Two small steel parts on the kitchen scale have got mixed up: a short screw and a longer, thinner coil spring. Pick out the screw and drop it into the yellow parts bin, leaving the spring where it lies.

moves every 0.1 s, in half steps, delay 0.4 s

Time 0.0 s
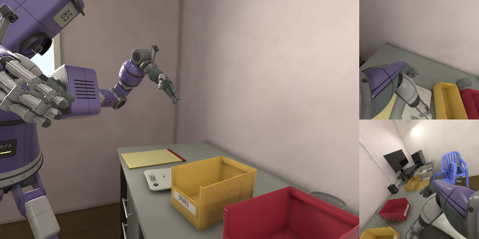C507 R456507328574557536541505409096t515488623i521606624m504606625r487607622e371492272 L493501452532567433438461432096t515512623i521394624m504394625r487393622e418512500

hold
Lm500502500
Li498500500m500519499r500511501
Li496500500m500544485r500542494
Li495500500m502555462r502563467
Lm502540457r503550448
Li498500500m502517470r502523456
Lm501504487r501502478
Lm500501494r500500492
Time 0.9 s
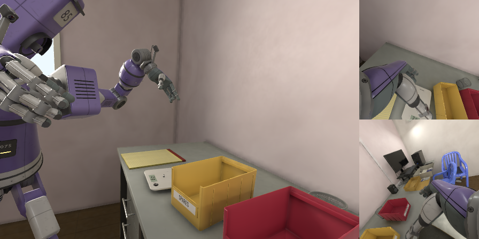C507 R456507328574557536541505409096t515488623i521606624m504606625r487607622e371492272 L493501452532567433438461432086t515512623i518395624m504429617r487424620e418512500

Li500501500m500500495
L500512494506502502500t500494501i500506501r500500498
L500530485515502505500t500489501i500511501
L501550477522504509500t500488501i500514498
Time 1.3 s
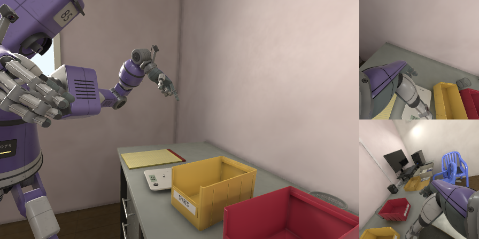C507 R456507328574557536541505409096t515488623i521606624m504606625r487607622e371492272 L493501452532567433438461432072t515512623i515395624m506457578r490460568e418512500

L501568469526506510500t500489499i500514492
L500582465528506510500t500489493i500514484
L501590463530506511500t500488486i501511486
L499596462530506511500t500490484i501510491
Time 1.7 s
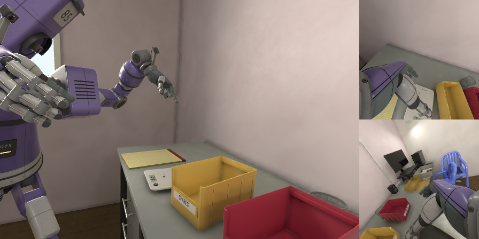C507 R456507328574557536541505409096t515488623i521606624m504606625r487607622e371492272 L493506450529572437438464430059t515504624i515404625m506456574r490460566e419511500

L501594463528506510500t501491489i501510498e542496492
L501596463528506510500t501488495i501510500e559504484
L501596463528506510500t501490498i500505500e566504480
L501596463527504508500t501489499i501506499e573508474
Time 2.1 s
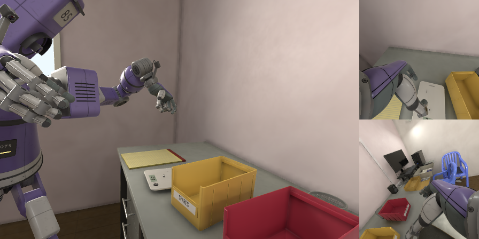C507 R456507328574557536541505409096t515488623i521606624m504606625r487607622e372492272 L493527442519588456437476426032t516487612i516424608m506456574r490460566e423508499

Re502502501 L498596464527504508500e577512465
Re502500501 L500592466526506510500t500501500i500502499e581508459
L501586469526506510500t500500498i501508497m500500498r500500498e579500453
L500576473524504509500t500501500i500501500m500500501r501500500e571498450
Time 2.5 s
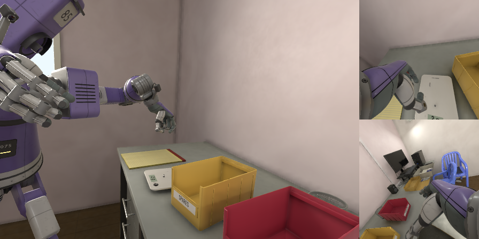C507 R456507328574557536541505409096t515488623i521606624m504606625r487607622e372492272 L493546436511595472436485425016t517476607i517433608m506456574r490460566e433508497

L498564479521504508500t501497500m500500501r500500501
L500546485515504505500t500495499i500502499m500500499r500500499
L501534490t500498501i500499501m500499500r499500500
L500518494502500501500t500500501m500500501
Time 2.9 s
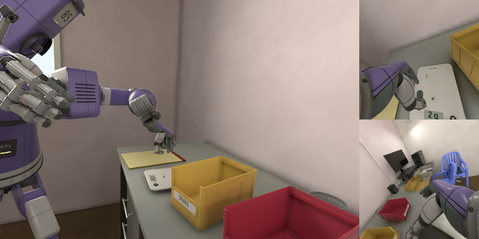C507 R456507328574557536541505409096t515488623i521606624m504606625r487607622e372492272 L492566430503599491433495426010t517472605i518439606m506457573r490460565e450510488

L499508498t500501501m500500501r500500501
hold
hold
hold
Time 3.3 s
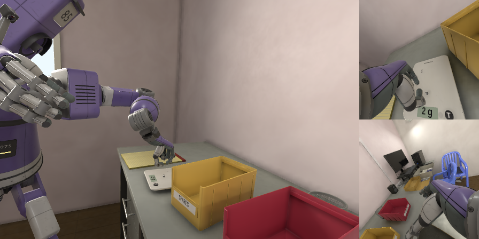C507 R456507328574557536541505409096t515488623i521606624m504606625r487607622e372492272 L492575427500600500432500427007t517469606i518438608m506456574r490460565e461510480

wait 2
L500510500
L502522501
L502528501
L500530500
L500528500
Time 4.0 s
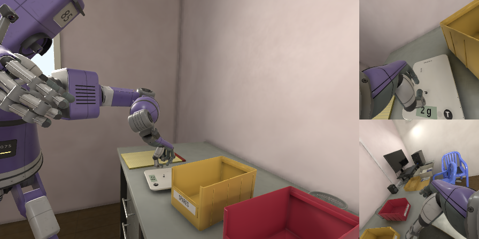C507 R456507328574557536541505409096t515488623i521606624m504606625r487607622e372492272 L492576427500600500432500427008t517470607i518437608m506456574r490460566e461510480

L500524500
L500518500
L500514500e508496494
L500512500e508494494
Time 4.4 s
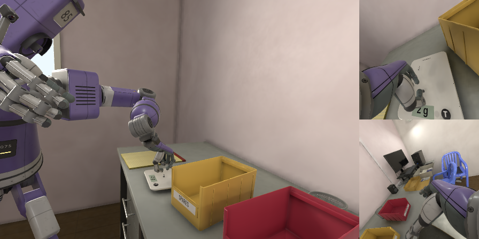C507 R456507328574557536541505409096t515488623i521606624m504606625r487607622e372492272 L493581427500600500432500426008t517470607i518437608m506456574r490460566e462511478

L500508500e506496495
hold
hold
hold
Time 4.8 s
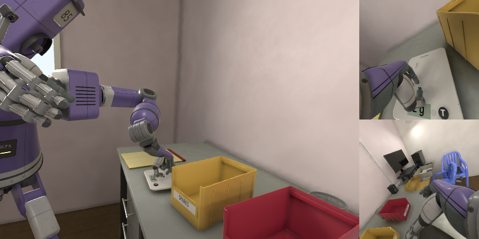C507 R456507328574557536541505409096t515488623i521606624m504606625r487607622e372492272 L492585427500600500432500426008t517470607i518437608m506456574r490460566e464511477

hold
hold
Lt500495500i500505500
L500502500
Li500505500
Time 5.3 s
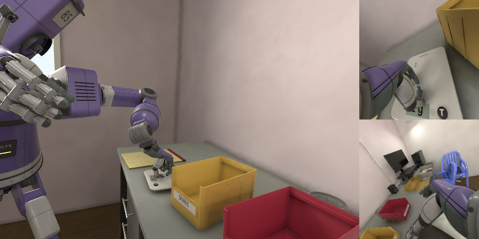C507 R456507328574557536541505409096t515488623i521606624m504606625r487607622e372493272 L492586427500600500432500426008t517470607i518437608m506456574r490460566e464510477

Lt500498500i501505500
Li501505500
Lt500498500i501505500
Lt500498500i500505500
Lt500501499i500501499
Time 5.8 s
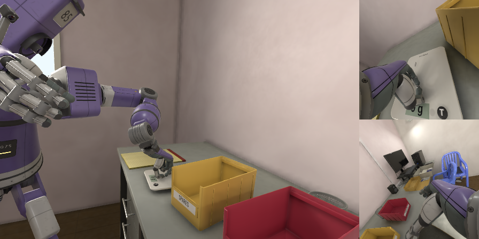C507 R456507328574557536541505409096t515488623i521606624m504606625r487607622e372493272 L492587427500600500432500426001t517465607i518442608m506457574r490460566e464510477

Lt500499498i500502498m500500499r500500499
Lm500500497r500500497
L502496501t500497499i500503499
L500488500t501497499m500500497r500500497
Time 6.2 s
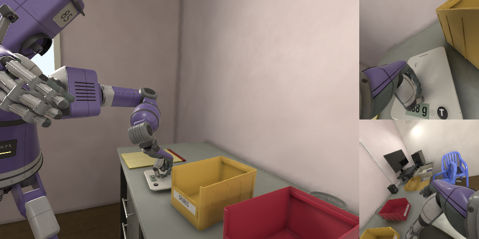C507 R456507328574557536541505409096t515488623i521606624m504606625r487607622e372493272 L492587427500600500432500426000t517464607i519446609m506457574r490460566e464510477

L500482500r500499498
L500482500
L500478500
L500472500
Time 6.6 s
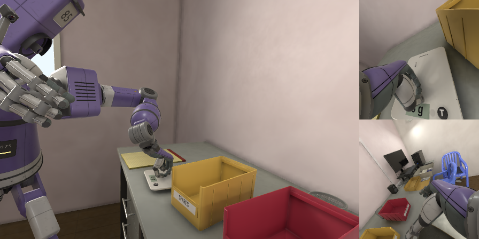C507 R456507328574557536541505409096t515488623i521606624m504606625r487607622e372493272 L492586427500600500432500426000t517465606i519447608m506456571r490460563e464510477

L500470500
L500474500
L500482500
hold
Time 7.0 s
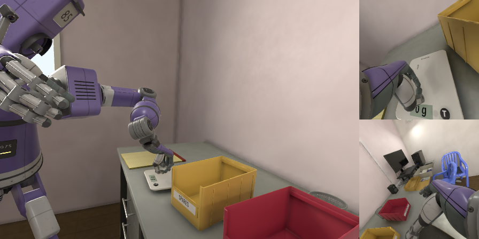C507 R456507328574557536541505409096t515488623i521606624m504606625r487607622e372493272 L492581427500600500432500426000t518465606i519447608m506456570r490459562e462510479

hold
hold
L509484490500506500500
L517464478500512500500
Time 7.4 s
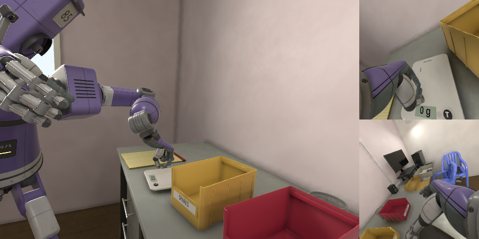C507 R456507328574557536541505409096t515488623i521606624m504606625r487607622e372493272 L492577427500600500432500427000t518465606i519447608m506456570r490459562e461510479

L525454466500516500500
L529452459502518501500
L536446448502520501500
L541444439500524500500
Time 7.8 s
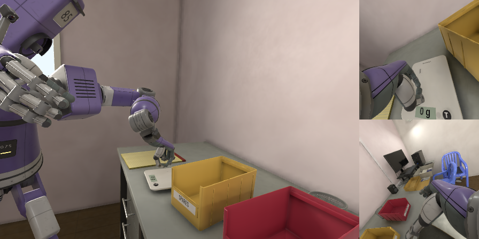C507 R456507328574557536541505409096t515488623i521606624m504606625r487607622e372493272 L494574425500600500430500429000t518465606i519447608m506456570r490459562e462509479

L547448433498526499500
L552456430498526499500
L555468427500528500500e532478449
L558482425500528500500e531484447
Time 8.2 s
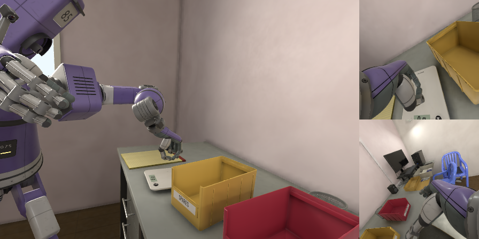C507 R456507328574557536541505409096t515488623i521606624m504606625r487607622e372493272 L501563416500600500421500439000t518465606i519447608m506456570r490459562e466505474

L559508428500526500500e529488446
L559530434499524498500e526498447
L553558449499518498500
L546576464498514499500t500498499m500500499
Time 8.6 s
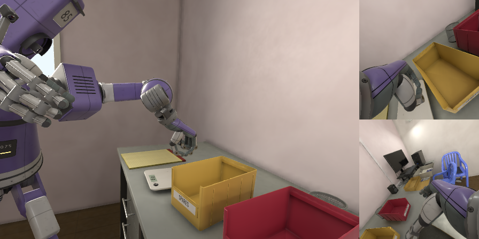C507 R456507328574557536541505409096t515488623i521606624m504606625r487607622e372492272 L512555400500600500410500457000t518465606i519447608m506456570r490459562e473499464

L536584477
L527580487
L518576495
L513564500
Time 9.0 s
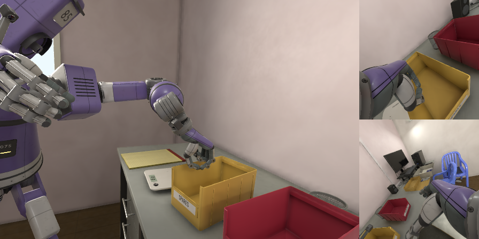C507 R456507328574557536541505409096t515488623i521606624m504606625r487607622e372492272 L524563387500600501404500471000t518465606i519447608m506456570r490459562e479498453

L510552503
L508540502
L503524503
hold
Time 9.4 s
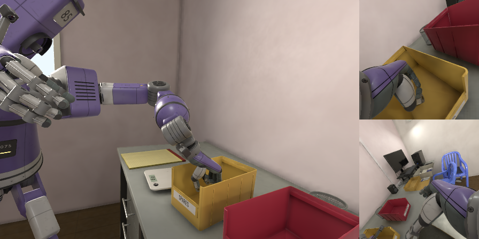C507 R456507328574557536541505409096t515488623i521606624m504606625r487607622e372492272 L530581384499600500404500473000t517465606i519447608m506456569r490459562e483504444

hold
hold
L500498500
L500496500t500499500i500501500
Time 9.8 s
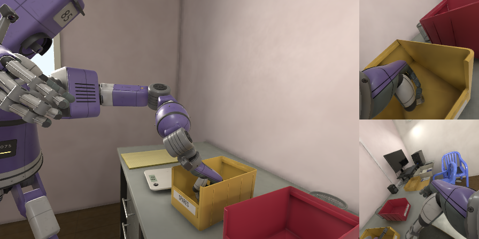C507 R456507328574557536541505409096t515488623i521606624m504606625r487607622e372492272 L531586385500600500404500473000t517465606i519447608m506456569r490459562e483506443

L500492500t500501500i500499500
L500488500t500502500i500498500
L500476500t500503500i500497500e497498510
L498460499501500498500t500507501i499491499m500500502r500501502
L498444501501500496500t499510501i498486500r500501503
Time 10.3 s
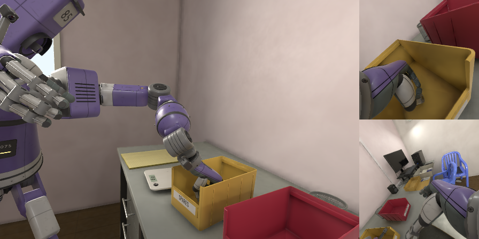C507 R456507328574557536541505409096t515488623i521606624m504606625r487607622e372492272 L531586385500600500404500473000t517465606i519447608m506456569r490459562e483506443

L494430500502500494500t499514500i498484499m500501503r500501503
L487420502503500490500t498509500i498488500m500500503r500500502
L482410503505500485500t500505500m500500503r500500502
L475410505507500477500t500501499
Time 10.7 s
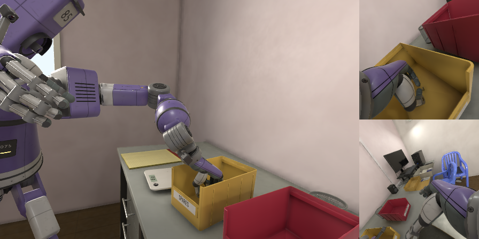C507 R456507328574557536541505409096t515488623i521606624m504606625r487607622e372492272 L531580385500600500404500473004t517469607i519443608m506457569r490459562e483505445

L467416507509500471500
L464432510509500469500e494490513
L464446510509500469500
L467462507509500469500
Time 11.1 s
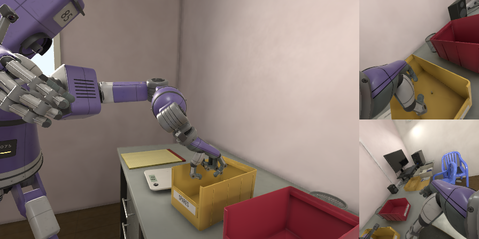C507 R456507328574557536541505409096t515488623i521606624m504606625r487607622e372492272 L529563385508600502404508473024t516481607i516427608m506457573r490460565e481498449

L467472507509500471500
L473480507507500477500
L480486504505498483500
L489492501503498490500
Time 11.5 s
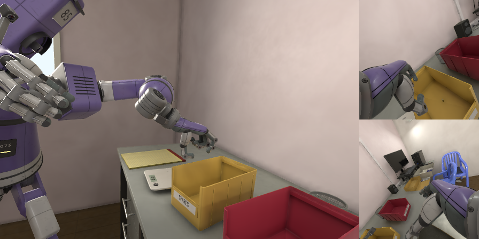C507 R456507328574557536541505409096t515488623i521606624m504606625r487607622e372492272 L522548388530595508408531475025t516481606i516426608m506457574r490460566e479495452

L496498501501500496500
hold
hold
hold
